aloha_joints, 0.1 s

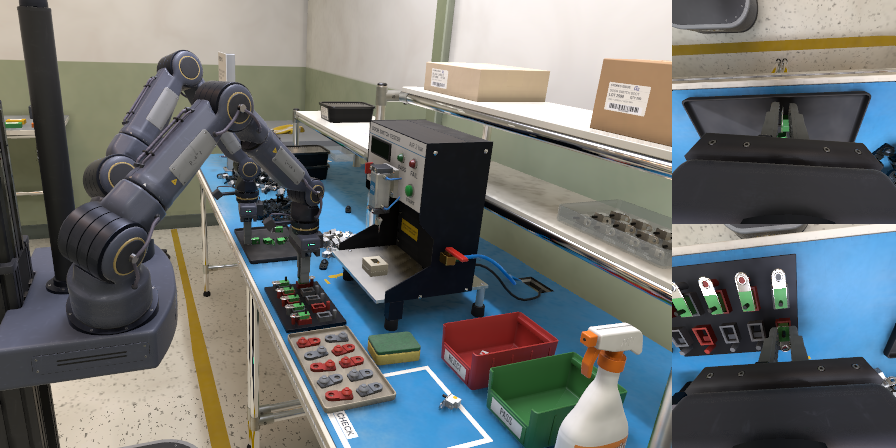R joints -43 65 -22 80 4 48 27, 489 58 41, 0 0 -100, -2 100 0, 15. L joints 24 34 -4 106 -30 34 -10, 408 383 22, 0 0 -100, 11 99 0, 13. Torso joints 500. Base. Camera 139 -1120 622, 32 88 -34, 94 -33 5
[0.424, 0.596, -0.063, 1.855, -0.515, 0.587, -0.168, 0.12, -0.752, 1.139, -0.388, 1.393, 0.074, 0.831, 0.477, 0.14, 0.500, 0.000, 0.000, 0.000]

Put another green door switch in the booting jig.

[0.427, 0.606, -0.064, 1.851, -0.516, 0.581, -0.168, 0.00, -0.751, 1.142, -0.386, 1.404, 0.074, 0.810, 0.476, 0.24, 0.500, 0.000, 0.000, 0.000]
